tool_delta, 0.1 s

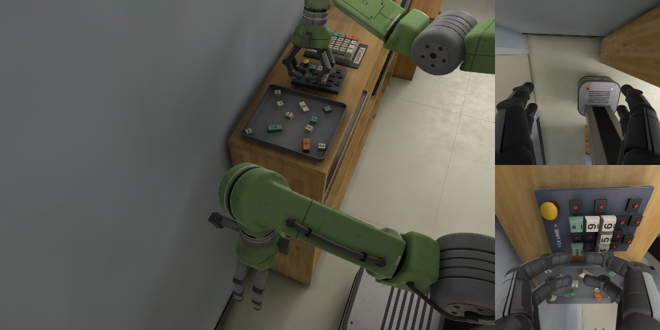R 90 708 754, -12 95 -28, 92 0 -40, 17, tips 18 -16 131, 18 16 131, -18 15 131, -18 -16 131. L -32 686 248, 0 100 0, 43 0 90, 126, tips 18 74 147, 18 -74 147, -18 -74 147, -18 74 147. Base. Camera 749, -8 82 56, 100 9 0

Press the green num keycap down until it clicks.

R500500501500500500496t500503500i500497500m500497500r500503500 L500500500500500500500 B500500500
